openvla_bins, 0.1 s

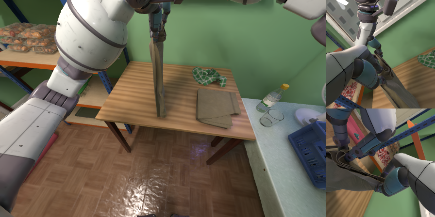R -17 -414 554, 3 22 98, -100 -6 5, 0, tips 25 44 155, 30 65 155, 11 61 155. L -29 -304 477, 2 33 94, -7 94 -33, 0, tips 22 -44 154, 31 -64 155, 5 -59 153. Base. Head 0 52. Camera 1389, 0 -62 -78

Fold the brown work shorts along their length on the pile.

132 123 121 129 129 129 0 128 128 128 128 128 128 128 128 128 131 123 121 130 129 129 0 128 128 128 128 128 128 128 128 128 128 128 128 128 128
